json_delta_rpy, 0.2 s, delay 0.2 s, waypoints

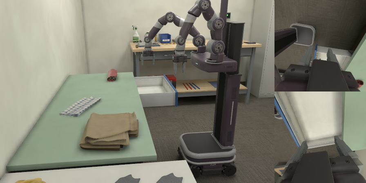R 491 -316 272, 1 0 -100, 100 0 1, 94. L 321 206 319, -1 1 -100, 100 -1 -1, 51. Base. Camera 745 1895 759, -6 -94 -32, -100 8 -2

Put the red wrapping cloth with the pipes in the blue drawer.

{"right": {"position": {"x": -1.9, "y": 0.4, "z": 1.1}}, "left": {"position": {"x": -2.0, "y": 0.3, "z": 0.6}, "rotation": {"roll": -0.2, "pitch": -0.8, "yaw": 0.1}}, "base": {"forward": 43.9, "left": -2.9, "turn_left": 0.0}}
